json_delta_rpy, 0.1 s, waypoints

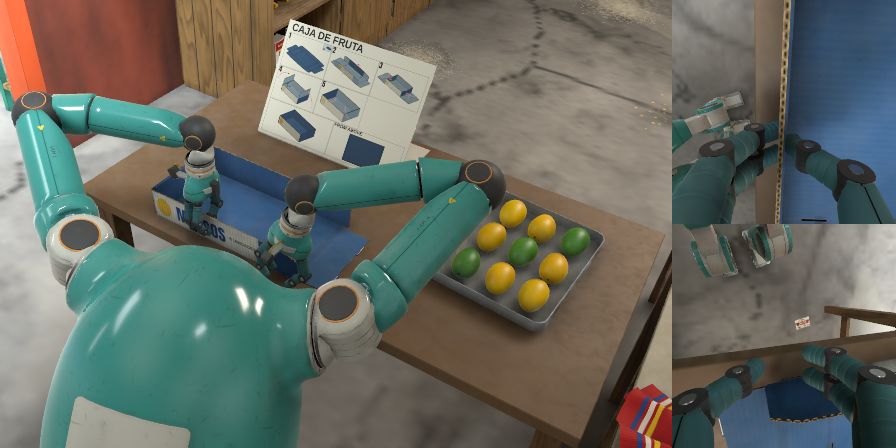R 319 -41 850, 6 23 -97, 25 94 24, 33, tips 0 -25 145, 12 24 147, -12 24 146. L 416 164 840, 0 -1 -100, 97 -26 0, 0, tips 0 7 144, 12 -6 146, -12 -6 146. Base. Camera -627 -400 1839, 74 19 -64, 29 -96 5

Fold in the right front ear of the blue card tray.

{"right": {"position": {"x": 1.9, "y": 0.3, "z": -0.2}, "rotation": {"roll": -0.1, "pitch": 0.1, "yaw": -0.5}, "grip": 0.27, "thumb": {"thumb_x": 0.0, "thumb_y": -0.5, "thumb_z": 0.0}, "index": {"index_x": 0.0, "index_y": -0.8, "index_z": -0.1}, "middle": {"middle_x": 0.0, "middle_y": 0.3, "middle_z": -0.8}}, "left": {"position": {"x": 0.0, "y": 0.1, "z": -5.9}, "rotation": {"roll": 0.2, "pitch": 0.2, "yaw": 1.0}, "thumb": {"thumb_x": 0.0, "thumb_y": -30.0, "thumb_z": -21.2}, "index": {"index_x": 0.0, "index_y": 26.9, "index_z": -15.7}, "middle": {"middle_x": 0.0, "middle_y": 22.7, "middle_z": -13.5}}, "base": {"forward": 0.4, "left": -0.3, "turn_left": 0.0}}
